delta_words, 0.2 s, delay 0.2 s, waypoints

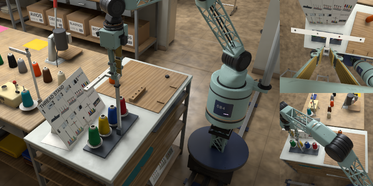R -117 741 1198, 0 100 0, 46 0 89, 27. Camera 1155, 0 58 81, 100 0 0

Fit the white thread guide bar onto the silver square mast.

R down 34 tipaway 0 close 27
